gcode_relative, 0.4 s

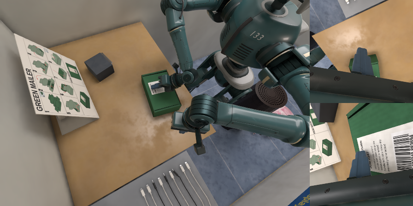R 492 -21 91, 63 -38 -68, -71 6 -70, 0. L 502 260 230, 1 0 -100, 86 -50 0, 0. Base. Camera 683 326 766, -22 -35 -91, -92 39 7

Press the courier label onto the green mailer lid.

T1 G91 G1 X-15.5 Y1.7 Z20.4 A0.0 B0.0 C0.0 S0.3
